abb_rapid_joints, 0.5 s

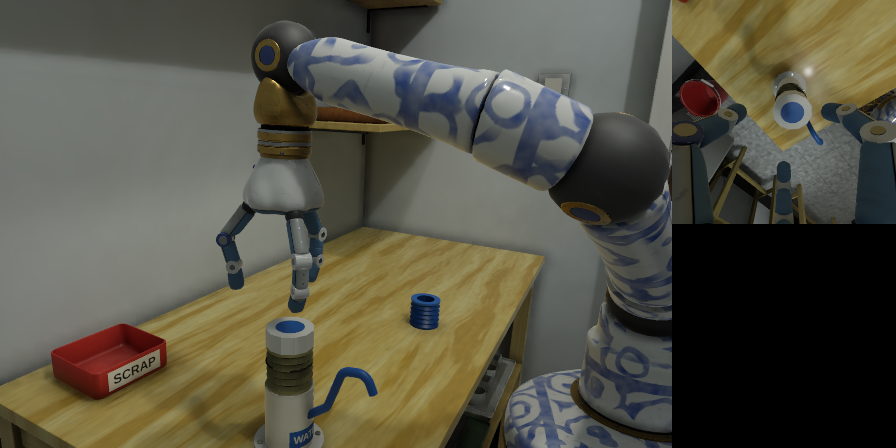R joints 113 -56 84 74 58 102 158, 517 200 221, 2 0 -100, -99 -15 -2, 90, tips 0 -53 147, 46 26 147, -46 26 147. Torso joints 389. Base. Camera 320 719 428, 24 -94 -24, -97 -26 3
MoveAbsJ [113.4,-56.1,84.5,74.3,58.4,102.1,158.3], vmax, fine, tool0;
g_MoveTo 89.7;
Set_thumb [0.0,-52.9,146.5];
Set_index [46.0,26.3,146.9];
Set_middle [-45.8,26.2,146.9];
Set_torso [388.6];
Set_base [0.0,0.0,0.0];

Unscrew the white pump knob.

MoveAbsJ [112.9,-56.3,84.7,75.1,58.3,102.5,158.6], vmax, fine, tool0;
g_MoveTo 90.0;
Set_thumb [0.0,-51.4,146.5];
Set_index [45.2,25.8,146.9];
Set_middle [-45.4,26.6,146.9];
